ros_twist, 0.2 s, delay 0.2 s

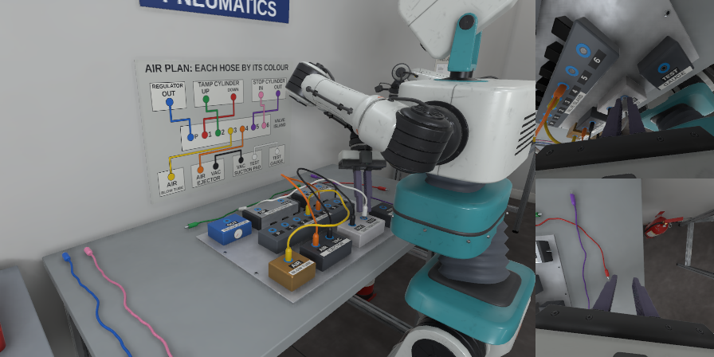R 401 -439 171, 0 0 -100, -25 -97 0, 36. L 262 -13 67, -36 36 -86, -67 -74 -3, 13. Base. Camera -167 799 462, 67 -66 -33, -70 -71 1

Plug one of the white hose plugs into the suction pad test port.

right_twist: {linear: {x: 0.000, y: 0.000, z: 0.000}, angular: {x: 0.00, y: 0.00, z: 0.00}}
right_gripper: {position: 0.036}
left_twist: {linear: {x: 0.000, y: 0.000, z: -0.044}, angular: {x: 0.00, y: 0.00, z: 0.00}}
left_gripper: {position: 0.000}
cmd_vel: {linear: {x: 0.000, y: 0.000}, angular: {z: 0.00}}
